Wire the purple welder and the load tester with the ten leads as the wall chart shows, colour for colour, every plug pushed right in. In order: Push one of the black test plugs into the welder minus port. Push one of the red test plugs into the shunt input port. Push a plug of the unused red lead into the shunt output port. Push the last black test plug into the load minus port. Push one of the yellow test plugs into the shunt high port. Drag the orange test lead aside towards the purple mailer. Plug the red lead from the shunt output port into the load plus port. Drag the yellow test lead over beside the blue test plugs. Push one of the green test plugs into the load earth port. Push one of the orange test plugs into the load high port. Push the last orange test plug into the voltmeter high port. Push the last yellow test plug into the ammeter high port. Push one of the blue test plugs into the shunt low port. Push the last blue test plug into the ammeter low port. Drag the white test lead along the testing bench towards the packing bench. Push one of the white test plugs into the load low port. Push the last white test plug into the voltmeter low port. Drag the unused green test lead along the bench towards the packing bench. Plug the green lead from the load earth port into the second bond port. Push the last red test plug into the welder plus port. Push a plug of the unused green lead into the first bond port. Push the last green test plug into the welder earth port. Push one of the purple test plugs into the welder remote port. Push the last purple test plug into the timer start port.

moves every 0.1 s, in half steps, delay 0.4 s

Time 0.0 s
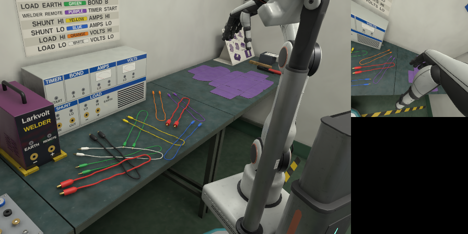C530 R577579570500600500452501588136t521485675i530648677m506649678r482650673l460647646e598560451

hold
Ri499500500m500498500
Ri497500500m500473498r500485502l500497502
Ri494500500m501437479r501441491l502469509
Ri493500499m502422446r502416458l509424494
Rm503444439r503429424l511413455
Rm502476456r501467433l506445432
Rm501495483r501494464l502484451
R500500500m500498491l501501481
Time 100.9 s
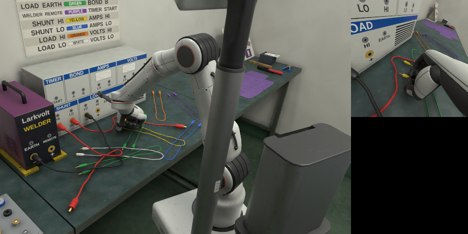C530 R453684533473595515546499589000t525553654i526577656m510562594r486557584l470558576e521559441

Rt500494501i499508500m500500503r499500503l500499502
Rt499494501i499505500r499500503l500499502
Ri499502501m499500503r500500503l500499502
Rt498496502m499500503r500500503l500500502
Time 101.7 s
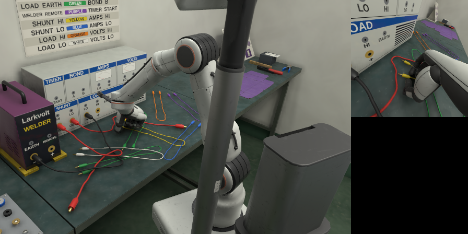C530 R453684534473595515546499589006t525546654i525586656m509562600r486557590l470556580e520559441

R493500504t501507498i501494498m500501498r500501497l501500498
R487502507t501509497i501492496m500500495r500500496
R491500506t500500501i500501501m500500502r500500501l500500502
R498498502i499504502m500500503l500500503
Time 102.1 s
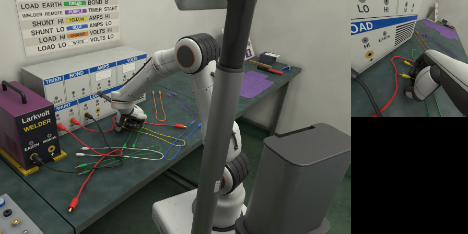C530 R453683534473595515546499589007t524545655i525586657m509561604r486557593l470556584e521559441

Rt499495502i499505502
R502500500t500500501i500498500m500501502l500500501
Rt500504500i501495500
hold
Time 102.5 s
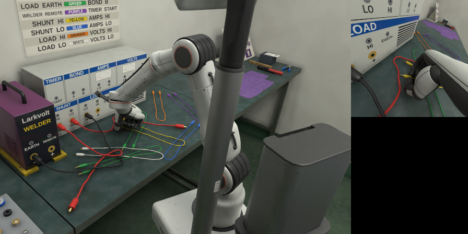C530 R451684535473595515546499589000t525551653i526583656m509561603r486557592l470556583e519560442

Rt500504500i501495500
Rt500502499i500497498m500500499
Rt501511494i502488493m500500496r499501497l501500497
Rt503520489i504481488m500499495r500500496
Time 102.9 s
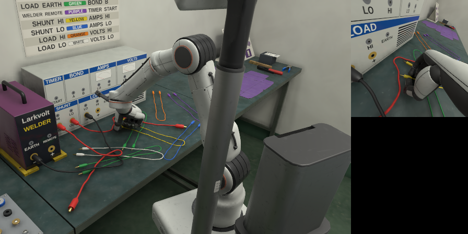C530 R451684535473595515546499589000t525551654i526582656m509562605r486557594l470556585e519560442

Rt503523488i505479487m500500495r500500496l501501496
Rt502520490i504482490m500500495r500500496l501501496
Rt501515493i503486493m500500496r500500496
Rt501512495i502489495m500500496r500500496l501501497
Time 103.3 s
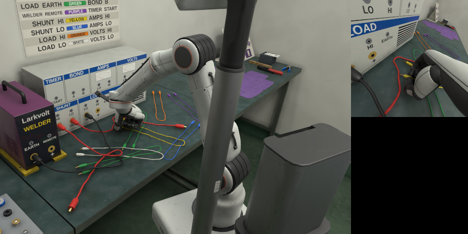C530 R451684535473595515546499589000t525553653i526579655m509562603r486557592l470556583e519560442

Rt501515493i503486493m500500496r500501496l500501497
Rt502517491i503484491m500500496r500501496l500501497
R502496498t502521488i503481488m500500496r499501496l500501497
R499472496t502523486i501479486m500500496r499501496l500501497
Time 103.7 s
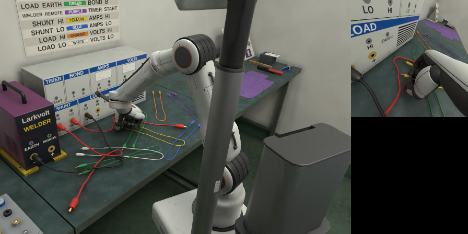C530 R451684535473595515546499589000t525554654i527579655m509562597r486557587l470557579e519560442

R492446490500500502500t503522487i497481488m500501496l500501497
R468432466497504505500t505517491i500484491r500502497
R444434438493508508500t504514492i501486492m500502498l500501498
R428444413488512509500t504517491i503484490r500502499
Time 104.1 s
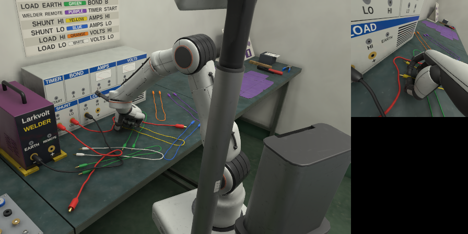C530 R451683534473595515546499589000t524554654i532578656m509562592r486558582l470558575e519560442

R426452401484516510500t504520489i504482488r499502499
R425448398480518512500t505522488i505480487
R424444396479516515500t505523487i505479486l500500501
R430446403479510515500m500500501
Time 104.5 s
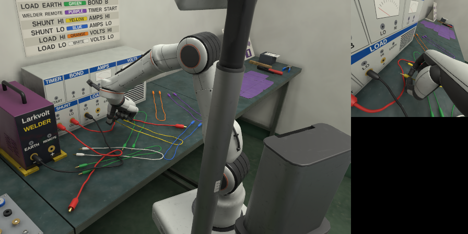C530 R442670525470594514550503587000t524554654i526579656m509564589r486560579l469560572e522557436

R436456410483504514500
R442478429486500511500
R451502451488498509500
R464522477
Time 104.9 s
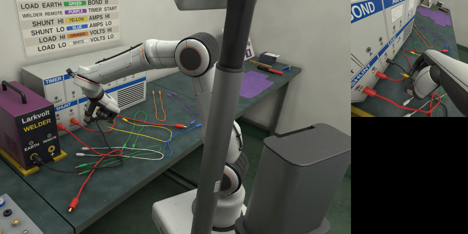C530 R425659503462592507560519578000t524554654i526579656m509564588r485561579l468560572e521556430

R479526496
R491518504
Rt505519490i504482489m500500499l501500499
Rt504515492i503486491m500501497r500501498l500500498
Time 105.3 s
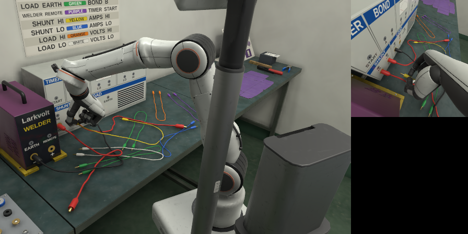C530 R413656489456590499559529575000t524554654i526579656m509564589r485561579l468560572e518557428

Rt503511495i502490494
Rt503510495i502491495m500500499r500501499l501500500
Rm500499501r500500501
hold
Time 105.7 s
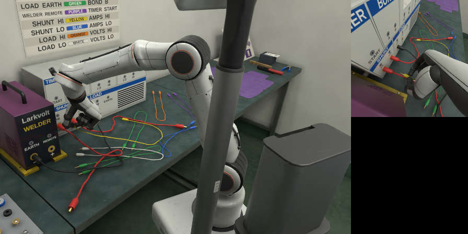C530 R411659490456590498558530575000t524554654i526579656m509564589r485561579l468560572e515559429

hold
hold
hold
R488498513498500498500
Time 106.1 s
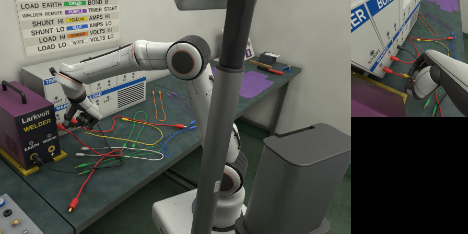C530 R411659490456590498558530575000t525554654i526579656m509564587r486562578l468560571e515558429

R473500526
R462500535497498497500t503512494i502488493m500500501l501499501
R459498536497498497500t503515492i502486491
R462496533498498498500t503517491i503484490
R469498527498498498500t504520489i504482489m500500501
R478498519t504522488i504480487
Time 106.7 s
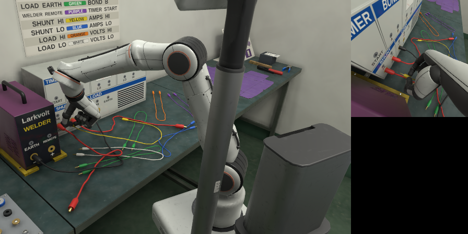C530 R408659492456590497559531575000t525554654i526579656m509564587r486562579l468560571e511560431

R486498511t505523487i505478486
Rt504521488i504480487
Rt504517491i503483490m500500498r500501499l500501499
Rt503513493i502487493m500501497r500501498l500501498
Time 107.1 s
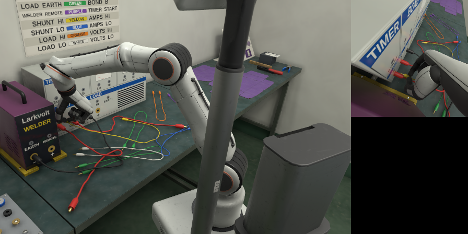C530 R400659499459591494558531575000t525554654i526579656m509564588r486562579l469559572e502567436

Rt503509495i502491495m500501498l500501499
Ri502491495r499500500
Rm500499502l501500501
hold
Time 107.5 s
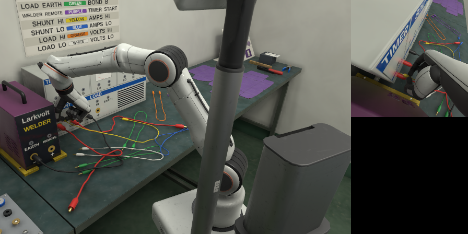C530 R397659501459591494558531575000t525554654i526579656m509564589r486562579l469559572e501568437

hold
hold
hold
hold
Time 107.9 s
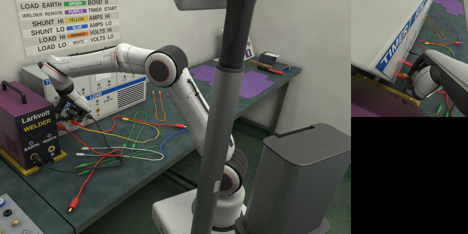C530 R397659501459591494558531575000t525554654i526579656m509565587r485562578l468560571e501568437

hold
R498496502
R495496503
R493496504
R493496506
R495496505
R495498505
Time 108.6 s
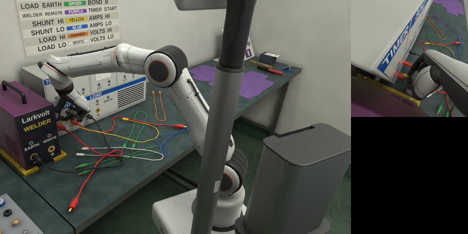C530 R397659501459591494558531575000t525554654i526579656m509564588r485562578l468560571e500568437

R497498505
hold
hold
hold
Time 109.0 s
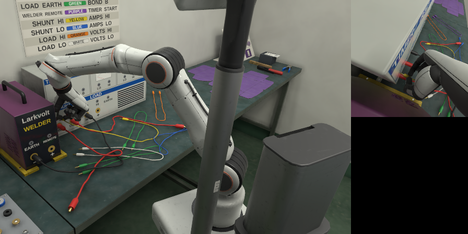C530 R395659502459591494558531575000t525554654i526579656m509564588r485562578l468560571e499570438

hold
R498498502500500502500t502512494i501490494r500499501l501499501
R495498503503502503500t502514493i502487493
R495498505503502503500t503516491i503485491
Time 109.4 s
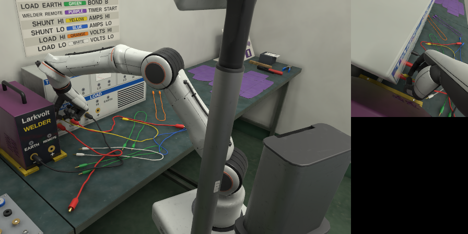C530 R395659503459591494558531575000t525554654i526579656m509564588r485562578l468560571e498571438

R495496505503504505500t505519490i504483490
R493496508503506503500t505521488i504481488
R493498506502508500500t505523487i505479487
R491496506500508500500i505479486
R490496508500508498500
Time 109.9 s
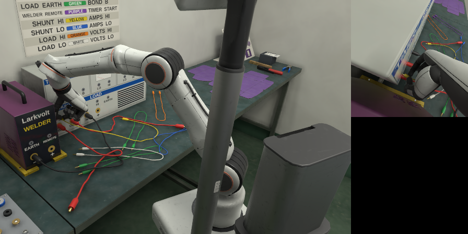C530 R394659503457590496559531575000t524554654i526579656m509564588r485561580l469559572e498571438

R488496511500508498500
R488498511498508498500
Rt505522488i505478486
R490498510
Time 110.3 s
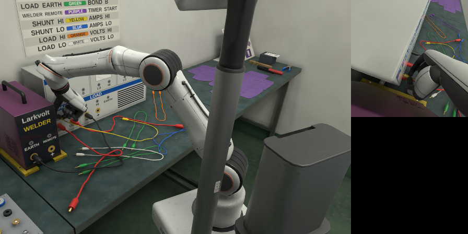C530 R393659504456590499563531571000t523554653i526579656m509564588r485561580l469559572e497572438

hold
hold
hold
R499500504502494502500t505518490i504482489
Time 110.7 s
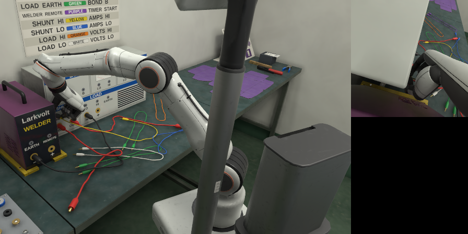C530 R391659505458591500566531568000t522554653i526579656m509564588r485561580l469559572e494575439

R500500502503488503500t502507497i502493497
R502498502503488503500t500499500i500501500l500500501
R502498500502490502500l500500501
R502500500502492502500t499498500i499502500l501500500
R506496499t500497500i500502500l501500500
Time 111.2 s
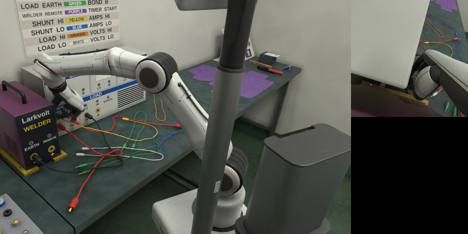C530 R391659505457590500565531569000t522554653i526579656m509564588r485561580l469559572e494574439

R519476494500498500500t500494500i499506500m500499502r500499501l501499501
R537458490500500500500t501492501i499507500m500499508r501497504l501498505
R559460489500506498500t502495501m500497511r501496506l500499505
R575478496499514494500t502501501i500499501m500498511r500498509l502497505
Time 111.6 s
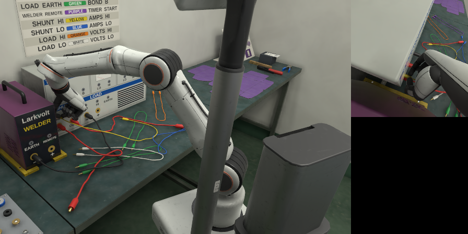C530 R391659505455589499559531575000t522553653i526581656m509564588r485561580l468559573e497571438

R590494519497528488500i500497500m499500508l501498507
R599504542497540484500r500499504
R603510551498548482500m500500503r500500503l500501504
R610510554501552484500m500500503r500500503l501500502
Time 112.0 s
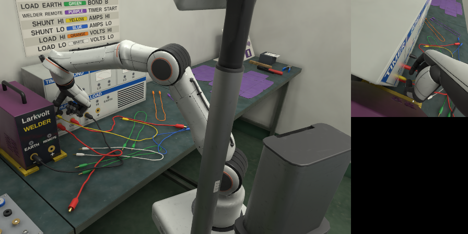C530 R399652504455590499560530574008t523545654i525588656m509562596r486558584l469557576e504566436

R611508552499554486500i500499500
R615508549500554490500r500500502
R616510545499552496500
R619512540500550502500
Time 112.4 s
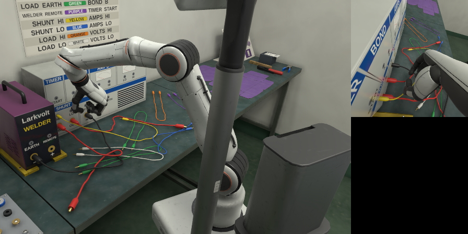C530 R420653511465593509580525555004t524548655i525586657m509562603r486557591l469556583e508564437

R621516539501552504500
R617518540503552503500
R611518552505552495500
R599516559503552487500
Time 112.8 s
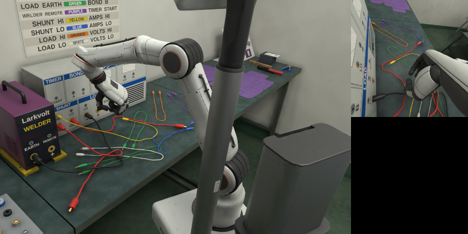C530 R444655522475595520596521520003t524549655i525585657m509561605r486557593l470555584e512563442

R588518567504554479500
R576518566506552472500
R566524561508552470500
R557532555508550472500
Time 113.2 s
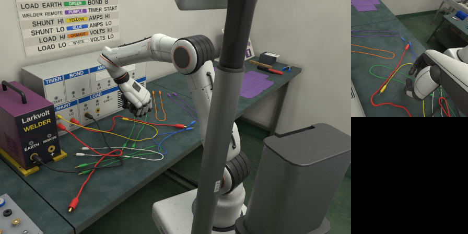C530 R469658532483594530596523484003t524549655i525585657m509561605r486557594l470555584e519562446

R544544542508540478500
R535554529506530482500
R523550520506518489500
R510538510
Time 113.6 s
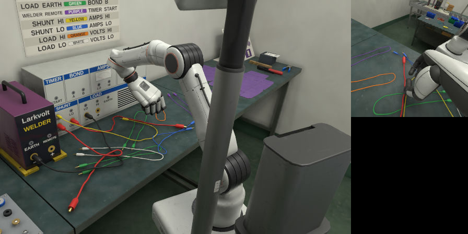C530 R488662547513593534585508448003t524549655i525585657m509561605r486557594l470555584e512573462

R504518501
hold
hold
R502498500
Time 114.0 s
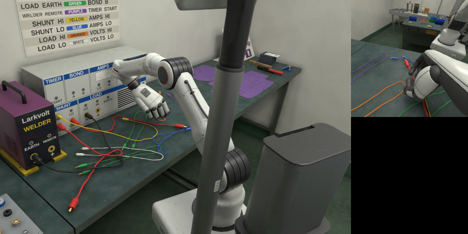C530 R496672554533589532571500429003t524549655i525585657m509561605r486557594l470555584e507587474

R502498500500502500500
hold
hold
R523514524500498500500
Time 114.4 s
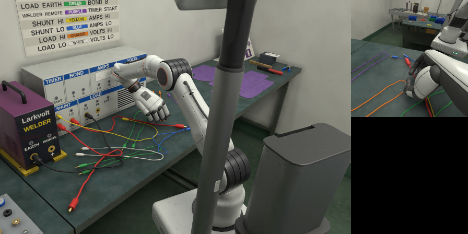C530 R497675554533588533571500429003t524549655i525585657m509561605r486557594l470555584e507588474

R542530544
R529536531
R503530503
R494520493
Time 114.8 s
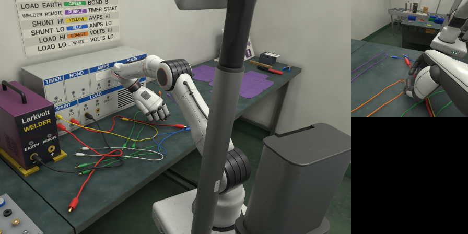C530 R497675554533588533570500429003t524549655i525585657m509561605r486557594l470555584e507589475

R499514496
hold
Ri500499500
hold
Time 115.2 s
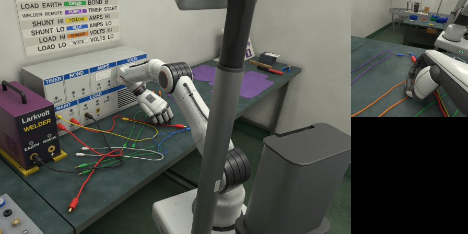C530 R502682560533588533570500429003t524549655i525585657m509561605r486557594l470555584e508593479

Rt500504500i501495500
hold
hold
Rt499503500i500496500
R503504497i500496500
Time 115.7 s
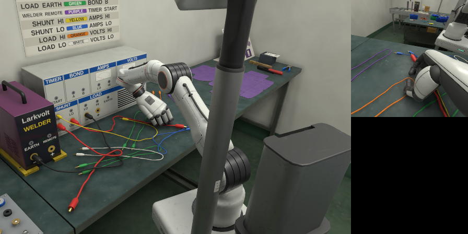C530 R501683560533588533571500429003t525549654i525585656m509561605r486557594l470555584e507593479

Rt499503500i500496500
Rt499503500i500496500
Rt499503501i500496501
Rt499503501
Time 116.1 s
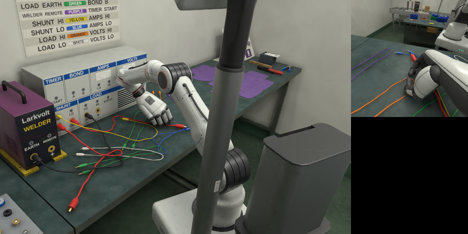C530 R501683560533588533571500429000t525553654i526579656m509561606r486557594l470555584e507593479

Rt499504500i500498500
Rt499504500i501495499
Rt499504500
Rt499504500
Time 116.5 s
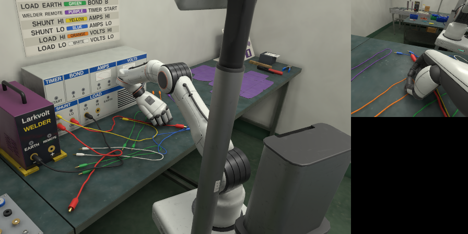C530 R501683560533588533571500429000t525556654i526576657m509561605r486557594l470555584e508593479

Rt499502499i500497498
Rt500508495i501491494m500500496r500501497l500501497
Rt501513492i503486491m500499495r500500496l501500496
Rt501515492i503485491r500500496l501501496
Rm500500495r500500496l501501496
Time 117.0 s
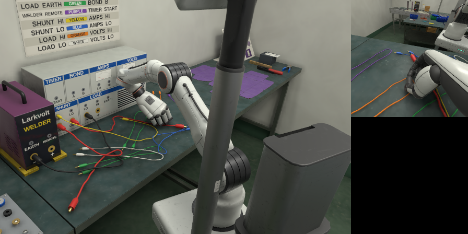C530 R501683560533588533571500429000t525557655i527574658m509561606r486557594l470555584e507593478

Rm500500495r500500496
Rt501515492r500501496l500501497
Rm500500496r500501496l500501497
Rm500500496r500501496l500501497
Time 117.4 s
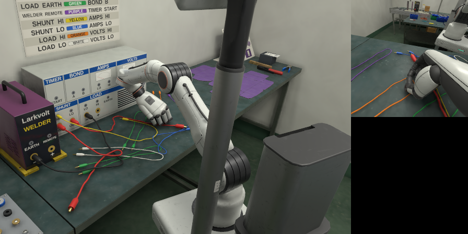C530 R501683560533588533571500429000t525557654i527574657m509561601r486557589l470556580e508593479

Rm500500496r499501496l500501497
R505494493500498500500m500501496r499501497l500501497
R506478482500496500500r499501497
R509456474500494500500t501513493i502487492m500502498r500502498l500501498
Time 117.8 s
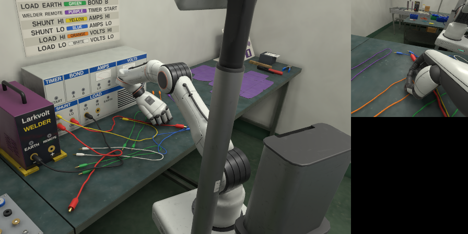C530 R501683559533588533571500429000t526557655i528573657m509561595r486558584l470558576e507593478

R509444467500492500500t501514492i502486491m500502498
R512440463500492500500t501515492i503485491r500502499
R514438462500492498500
R518430461500490498500
